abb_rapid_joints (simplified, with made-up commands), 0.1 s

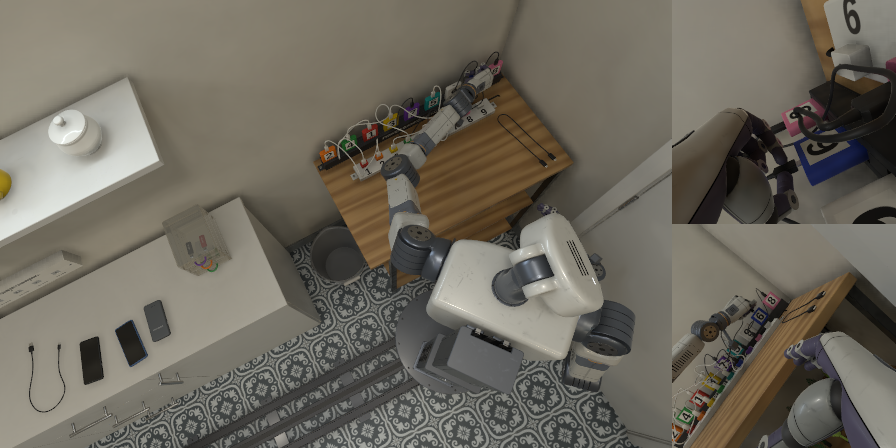R joints -14 16 -6 95 116 -49 -16, 416 -86 842, -3 100 2, 100 3 1, 96, tips 15 -12 123, 21 106 124, 4 106 125, -13 107 122, -28 104 102. L joints 52 27 -47 54 17 -14 -47, 842 293 938, 82 48 -30, -50 87 3, 2, tips 17 -34 106, 19 -58 108, 7 -45 63, -10 -43 56, -22 -42 51. Torso joints 723. Base. Camera -201 157 2256, 23 25 -94, 42 -90 -13
T_ROB_R: MoveAbsJ [-14.0,15.9,-5.7,94.7,115.7,-49.4,-15.6], v10, fine, tool0;
T_ROB_R: g_MoveTo 96.0;
T_ROB_R: Set_thumb [15.0,-12.0,123.1];
T_ROB_R: Set_index [21.1,105.7,124.2];
T_ROB_R: Set_middle [4.0,106.3,125.3];
T_ROB_R: Set_ring [-12.5,106.7,121.6];
T_ROB_R: Set_little [-28.1,104.4,102.2];
T_ROB_L: MoveAbsJ [51.9,26.6,-47.2,54.4,17.2,-13.9,-46.7], v10, fine, tool0;
T_ROB_L: g_MoveTo 1.9;
T_ROB_L: Set_thumb [16.5,-34.4,106.4];
T_ROB_L: Set_index [18.9,-57.7,108.1];
T_ROB_L: Set_middle [6.6,-44.8,63.3];
T_ROB_L: Set_ring [-10.5,-43.0,56.4];
T_ROB_L: Set_little [-22.2,-41.9,51.1];
Set_torso [723.0];
Set_base [0.0,0.0,0.0];

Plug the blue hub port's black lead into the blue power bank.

T_ROB_R: MoveAbsJ [-13.9,15.9,-5.7,94.6,115.6,-49.4,-15.6], v10, fine, tool0;
T_ROB_L: MoveAbsJ [51.9,26.4,-47.3,53.8,17.2,-13.6,-46.7], v30, fine, tool0;
T_ROB_L: g_MoveTo 0.0;
T_ROB_L: Set_thumb [18.1,-41.8,102.9];
T_ROB_L: Set_index [19.9,-50.2,103.6];
T_ROB_L: Set_middle [6.6,-44.8,63.6];
T_ROB_L: Set_ring [-10.7,-43.2,56.2];
T_ROB_L: Set_little [-21.9,-42.0,50.9];
Set_base [0.1,-0.1,0.0];
